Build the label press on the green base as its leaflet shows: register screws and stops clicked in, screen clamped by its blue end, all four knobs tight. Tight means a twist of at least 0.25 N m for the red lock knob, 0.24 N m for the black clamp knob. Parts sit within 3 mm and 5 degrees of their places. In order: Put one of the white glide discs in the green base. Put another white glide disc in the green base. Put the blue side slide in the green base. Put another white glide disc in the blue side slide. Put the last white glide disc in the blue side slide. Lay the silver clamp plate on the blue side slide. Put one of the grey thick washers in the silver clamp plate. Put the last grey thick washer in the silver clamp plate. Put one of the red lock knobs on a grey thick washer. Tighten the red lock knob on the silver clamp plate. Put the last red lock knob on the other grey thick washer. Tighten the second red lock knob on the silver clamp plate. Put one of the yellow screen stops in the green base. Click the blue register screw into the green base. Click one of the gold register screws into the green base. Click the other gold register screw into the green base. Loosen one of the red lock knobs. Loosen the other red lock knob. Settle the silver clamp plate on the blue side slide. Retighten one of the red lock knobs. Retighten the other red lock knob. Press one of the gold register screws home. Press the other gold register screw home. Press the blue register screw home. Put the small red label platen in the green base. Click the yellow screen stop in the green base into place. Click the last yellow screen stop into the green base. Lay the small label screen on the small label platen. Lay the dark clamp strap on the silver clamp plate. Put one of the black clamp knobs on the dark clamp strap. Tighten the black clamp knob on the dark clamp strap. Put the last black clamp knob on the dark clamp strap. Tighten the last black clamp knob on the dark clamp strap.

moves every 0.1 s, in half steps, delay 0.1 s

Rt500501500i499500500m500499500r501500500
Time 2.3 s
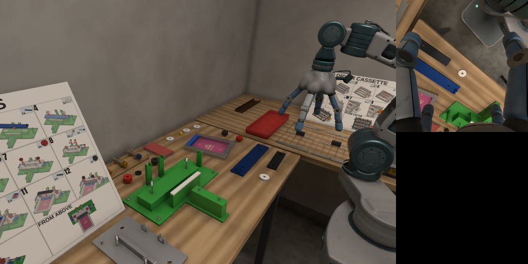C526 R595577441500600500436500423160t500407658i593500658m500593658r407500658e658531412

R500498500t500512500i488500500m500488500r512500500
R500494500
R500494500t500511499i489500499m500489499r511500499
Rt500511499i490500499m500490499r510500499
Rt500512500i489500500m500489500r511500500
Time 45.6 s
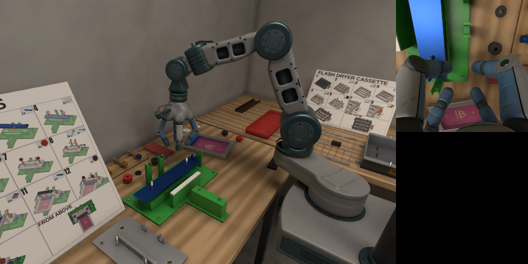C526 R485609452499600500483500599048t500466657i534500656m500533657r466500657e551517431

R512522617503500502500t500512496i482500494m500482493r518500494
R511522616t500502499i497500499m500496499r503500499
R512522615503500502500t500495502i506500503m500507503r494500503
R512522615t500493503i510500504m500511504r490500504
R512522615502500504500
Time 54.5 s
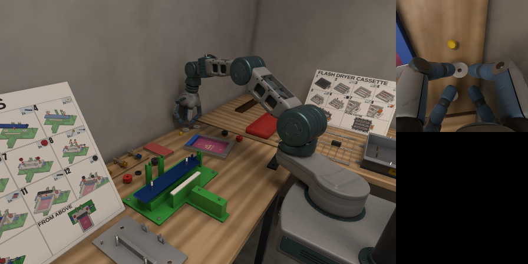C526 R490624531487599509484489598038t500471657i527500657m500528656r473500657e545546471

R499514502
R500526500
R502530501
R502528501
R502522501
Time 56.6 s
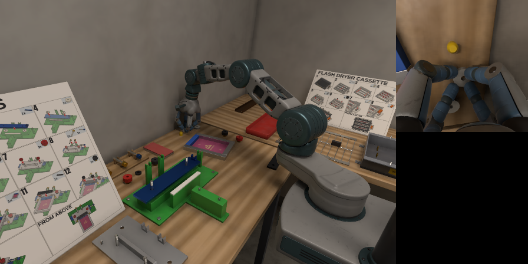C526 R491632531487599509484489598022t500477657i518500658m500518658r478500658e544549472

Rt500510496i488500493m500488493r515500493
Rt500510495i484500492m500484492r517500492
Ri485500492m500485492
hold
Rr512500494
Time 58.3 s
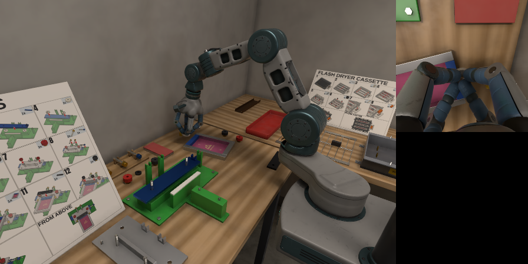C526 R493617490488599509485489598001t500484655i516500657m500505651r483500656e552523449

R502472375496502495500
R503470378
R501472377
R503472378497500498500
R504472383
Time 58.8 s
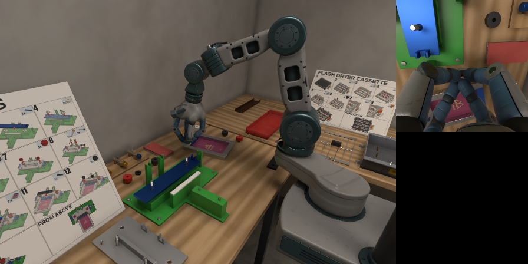C526 R494610458489599508486490599001t500484655i516500657m500504651r483500657e560513431

R503476395498502496500
R502482416
R500486441498500499500
R501492469t500503498i488500494m500501501r510500494
Rt500502499i491500495m500504502r508500495
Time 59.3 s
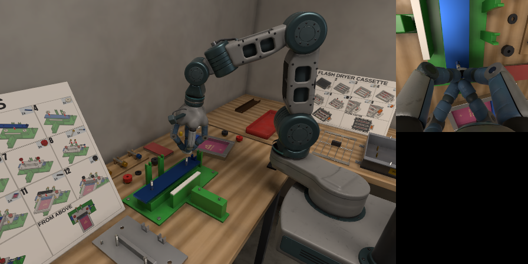C526 R495605435491599507486491599001t500484655i516500657m500504651r483500657e566510422

R498500499r508500496
hold
R500500500
R498508499
R498516496i491500496
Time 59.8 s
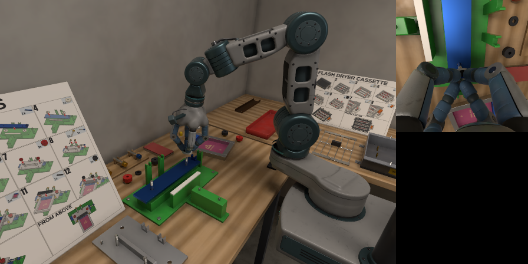C526 R495605435491599507486492599004t500484655i516500656m500508652r483500656e566510421

R499518497
R500516500
R500512500
R500508500
hold
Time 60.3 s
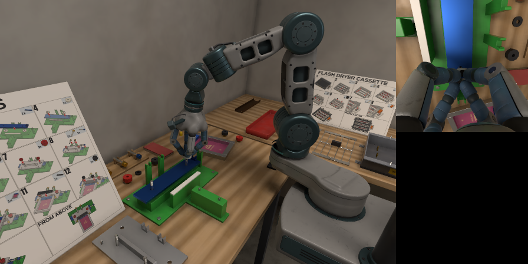C526 R495609434491599507486492599005t500484655i516500657m500508652r483500656e564511421

hold
R500500500
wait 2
R500504500
R500506500
R500508500
R500508500
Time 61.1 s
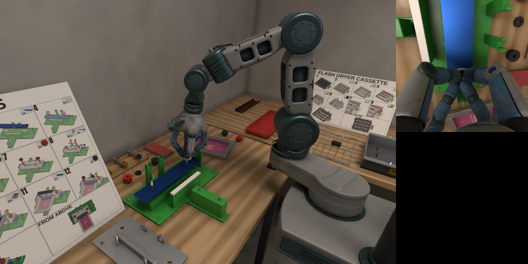C526 R495610434491599507486492599005t500484655i516500657m500508652r483500656e563511421

R500508500
R500508500
hold
hold
hold
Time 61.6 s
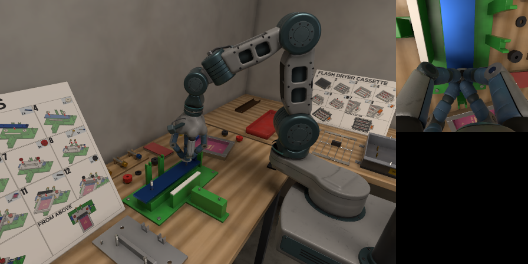C526 R495612434491599507486492599005t500484655i516500657m500508652r483500656e562511421

R500512500
R500524500
R500528500
R501530498i490500495m500500501r509500496
R500532500t500503499i489500494m500498500r511500495
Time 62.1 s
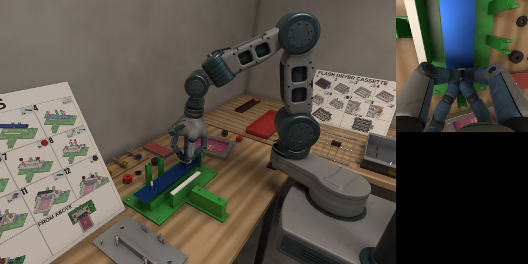C526 R495614434490599507487491599004t500484655i516500657m500507651r483500656e561511422

Rt500504498i487500493m500497499r512500494
Rt500505498m500496499r513500494
hold
R500530500
R500518500
R500504500
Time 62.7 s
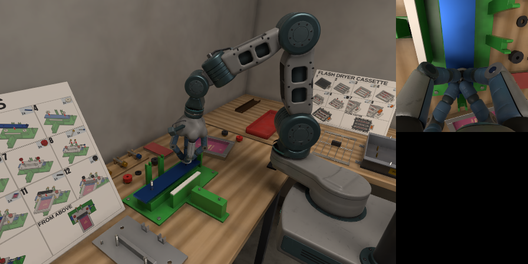C526 R495614434490599507487492599004t500484655i516500656m500507651r483500656e561511422

R501490498
R501478498
R501468498t500503498i489500494m500499500r511500494
R500468500t500502499i491500496m500503502r509500496
R499480502
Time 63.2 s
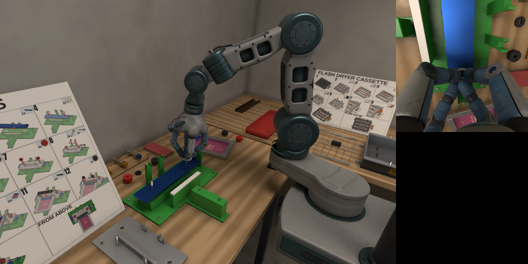C526 R495610434491599507486492599001t500484655i516500656m500504651r483500656e564511421

hold
R500500500
hold
hold
R498504499505500496500
R498508499507500493500
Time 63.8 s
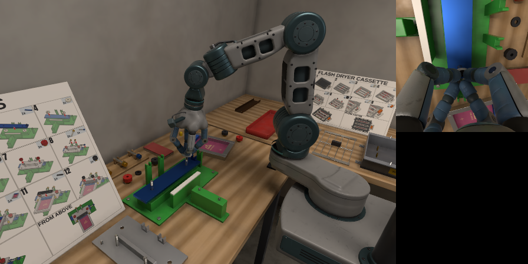C526 R495607434491599507486492599004t500484655i516500657m500507652r483500657e565510421

R498510496
R500508500
R502506501
R500504500
hold
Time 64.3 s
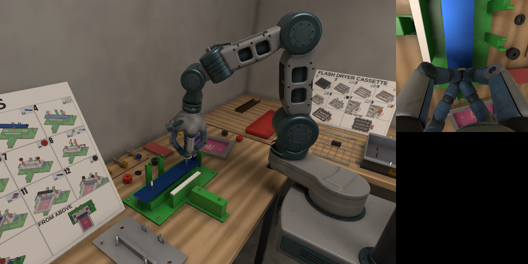C526 R495609434494599510486489598004t500484655i516500657m500507652r483500657e562511420

R500502500
hold
hold
hold
R500502500
R500506500
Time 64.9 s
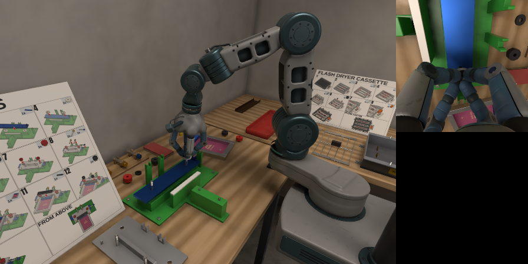C526 R495610434494599510486489598004t500484655i516500657m500507652r483500657e561511420

R500508500
R500508500
R500508500
R500508500
hold
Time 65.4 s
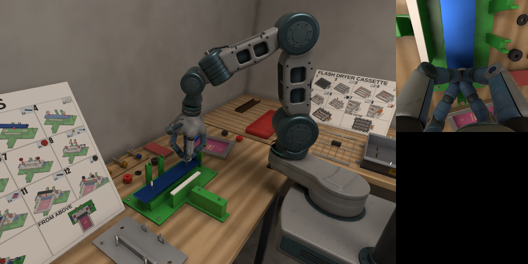C526 R494612434494599510486489598004t500484655i516500657m500507652r483500657e560511420

hold
hold
R500514500
R500526500
R500528500
R501532498t500503499i490500495m500500501r510500495
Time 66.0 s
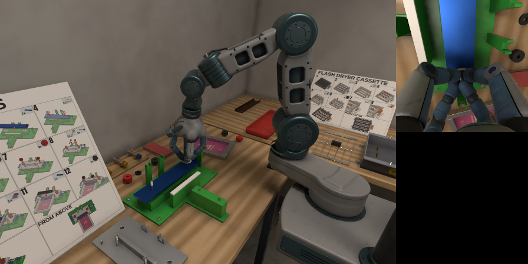C526 R495614434494599510486489598003t500484655i516500657m500506651r483500657e559511420

R501534498t500504498i488500494m500498500r512500494
Rt500505498i487500493m500497500r513500493
hold
hold
R501520498
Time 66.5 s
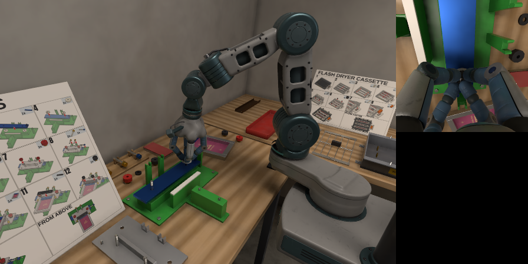C526 R495614434493599510487489598003t500484655i516500656m500507650r483500656e559511420

R501506498
R501492498
R501478498501500498500e511500505
R501468498t500503498i489500494m500499500r511500495
R502468501t500502499i491500496m500503502r509500497
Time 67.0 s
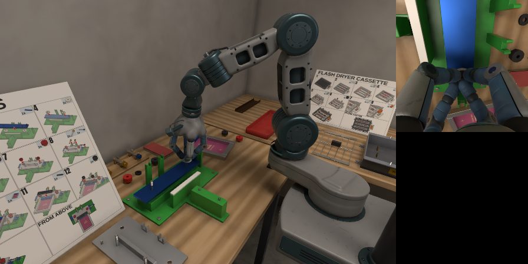C526 R495612434494599510486489598002t500484655i516500656m500505651r483500656e561511421

R498480499r509500496
Rm500502501
hold
hold
R499504502
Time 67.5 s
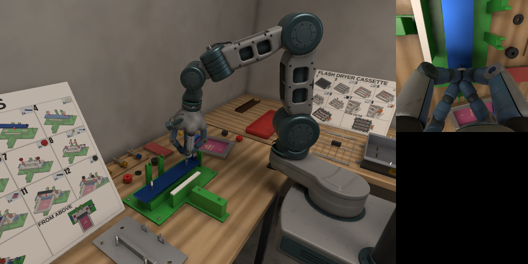C526 R495607434494599511486489598004t500484655i516500657m500507653r483500657e563511421

R499508502
R499510502
R502508501
R502506501
R500504500
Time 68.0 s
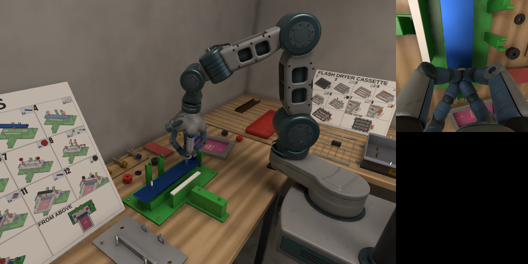C526 R495609434494599511486489598004t500484655i516500657m500507653r483500657e562511421

hold
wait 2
R500502500
R500506500
R500508500
R500508500
